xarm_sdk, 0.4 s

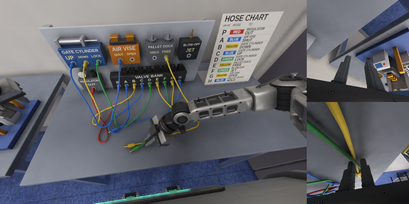R 287 -7 18, -12 58 -81, -98 -19 0, 13. L 430 450 180, 41 29 -87, -57 82 0, 30. Base. Head -7 52. Camera 115 -9 514, 61 -8 -79, -12 -99 0
right.set_servo_cartesian([286.9, -6.8, 17.7, 179.8, 35.9, -78.9])
right.set_gripper_position(97)
left.set_servo_cartesian([430.1, 450.5, 179.7, 180.0, 30.0, -145.1])
left.set_gripper_position(235)
base.move(0.0, 0.0, 0.0)
head.move(-7.0, 52.0)

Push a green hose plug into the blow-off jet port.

right.set_servo_cartesian([269.8, -7.0, 40.5, 179.7, 35.5, -78.5])
right.set_gripper_position(174)
left.set_servo_cartesian([430.2, 450.6, 179.6, 180.0, 30.0, -145.0])
base.move(0.1, 0.0, 0.0)
head.move(-7.0, 51.8)
